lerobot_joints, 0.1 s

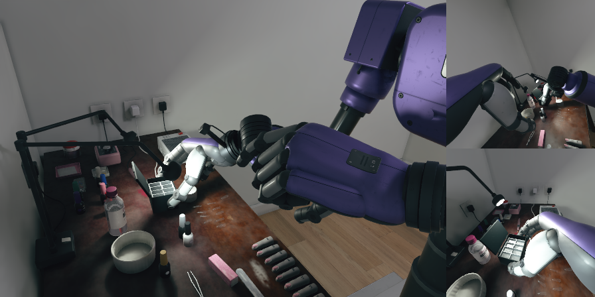R joints 18 10 -12 125 -37 -109 101, 719 -483 88, 62 -7 -78, -11 -99 0, 96, tips 26 21 218, 42 142 220, 11 143 219, -18 75 98, -39 73 89. L joints 68 37 -69 127 -141 36 -128, 620 -106 301, 15 -65 -75, -54 58 -61, 88, tips 26 -3 217, 26 -160 219, 11 -76 130, -17 -70 115, -37 -69 104. Torso joints 398. Camera 938 293 644, -41 -79 -46, -89 45 2
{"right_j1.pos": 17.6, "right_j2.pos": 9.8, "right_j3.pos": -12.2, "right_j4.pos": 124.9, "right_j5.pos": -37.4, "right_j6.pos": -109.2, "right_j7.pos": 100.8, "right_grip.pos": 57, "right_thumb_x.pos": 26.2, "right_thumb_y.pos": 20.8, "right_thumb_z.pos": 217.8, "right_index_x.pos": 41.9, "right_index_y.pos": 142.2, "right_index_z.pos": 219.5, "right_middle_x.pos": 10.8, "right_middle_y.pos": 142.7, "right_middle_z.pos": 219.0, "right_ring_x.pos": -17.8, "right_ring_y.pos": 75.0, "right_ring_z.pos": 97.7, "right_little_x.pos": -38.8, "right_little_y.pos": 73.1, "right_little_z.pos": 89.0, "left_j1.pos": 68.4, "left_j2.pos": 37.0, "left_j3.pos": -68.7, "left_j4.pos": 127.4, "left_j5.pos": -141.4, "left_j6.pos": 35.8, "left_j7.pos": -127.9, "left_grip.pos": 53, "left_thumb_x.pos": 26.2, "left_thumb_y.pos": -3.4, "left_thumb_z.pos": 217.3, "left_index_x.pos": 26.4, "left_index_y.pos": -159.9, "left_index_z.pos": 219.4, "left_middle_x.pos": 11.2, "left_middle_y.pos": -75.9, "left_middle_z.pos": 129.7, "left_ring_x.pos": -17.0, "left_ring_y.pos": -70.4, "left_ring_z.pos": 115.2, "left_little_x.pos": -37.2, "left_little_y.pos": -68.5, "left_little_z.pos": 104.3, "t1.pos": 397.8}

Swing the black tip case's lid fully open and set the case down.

{"right_j1.pos": 19.4, "right_j2.pos": 7.5, "right_j3.pos": -13.0, "right_j4.pos": 121.1, "right_j5.pos": -41.8, "right_j6.pos": -111.3, "right_j7.pos": 103.7, "right_grip.pos": 48, "right_thumb_x.pos": 28.9, "right_thumb_y.pos": 59.1, "right_thumb_z.pos": 212.8, "right_index_x.pos": 40.4, "right_index_y.pos": 123.2, "right_index_z.pos": 217.5, "right_middle_x.pos": 10.8, "right_middle_y.pos": 124.6, "right_middle_z.pos": 215.4, "right_ring_x.pos": -17.4, "right_ring_y.pos": 75.0, "right_ring_z.pos": 97.5, "right_little_x.pos": -37.7, "right_little_y.pos": 72.5, "right_little_z.pos": 88.8, "left_j1.pos": 68.4, "left_j2.pos": 37.1, "left_j3.pos": -68.7, "left_j4.pos": 127.3, "left_j5.pos": -141.3, "left_j6.pos": 35.7, "left_j7.pos": -128.0, "left_grip.pos": 53, "left_thumb_x.pos": 26.3, "left_thumb_y.pos": -3.5, "left_thumb_z.pos": 217.3, "left_index_x.pos": 26.4, "left_index_y.pos": -160.1, "left_index_z.pos": 219.4, "left_middle_x.pos": 11.3, "left_middle_y.pos": -76.1, "left_middle_z.pos": 129.3, "left_ring_x.pos": -17.2, "left_ring_y.pos": -70.6, "left_ring_z.pos": 115.0, "left_little_x.pos": -37.6, "left_little_y.pos": -69.1, "left_little_z.pos": 103.7, "t1.pos": 397.7}
